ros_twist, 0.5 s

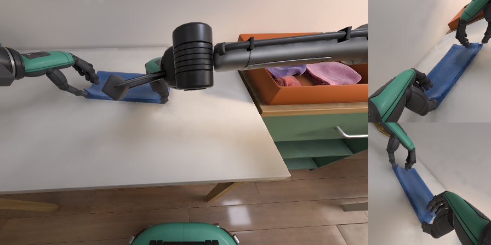R 535 69 834, 22 10 -97, 86 46 25, 32, tips 15 23 124, 21 70 125, 4 70 125, -12 71 122, -27 73 110. L 565 285 834, 23 -13 -96, -85 45 -27, 32, tips 15 -23 124, 21 -70 125, 4 -70 125, -13 -71 122, -28 -72 109. Base. Head 0 32. Camera 246 0 1086, 59 0 -81, 0 -100 0

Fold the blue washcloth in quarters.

right_twist: {linear: {x: -0.040, y: 0.004, z: 0.017}, angular: {x: -0.08, y: 0.15, z: 0.00}}
right_gripper: {position: 0.032}
right_thumb: {thumb_x: 0.000, thumb_y: 0.000, thumb_z: 0.000}
right_index: {index_x: 0.000, index_y: 0.000, index_z: 0.000}
right_middle: {middle_x: 0.000, middle_y: 0.000, middle_z: 0.000}
right_ring: {ring_x: 0.000, ring_y: 0.000, ring_z: 0.000}
right_little: {little_x: 0.000, little_y: 0.000, little_z: 0.000}
left_twist: {linear: {x: -0.039, y: 0.003, z: 0.015}, angular: {x: 0.08, y: 0.16, z: 0.00}}
left_gripper: {position: 0.032}
left_thumb: {thumb_x: 0.000, thumb_y: 0.000, thumb_z: 0.000}
left_index: {index_x: 0.000, index_y: 0.000, index_z: 0.000}
left_middle: {middle_x: 0.000, middle_y: 0.000, middle_z: 0.000}
left_ring: {ring_x: 0.000, ring_y: 0.000, ring_z: 0.000}
left_little: {little_x: 0.000, little_y: 0.000, little_z: 0.000}
cmd_vel: {linear: {x: 0.000, y: 0.000}, angular: {z: 0.000}}
head: {pan: 0.00, tilt: 0.00}
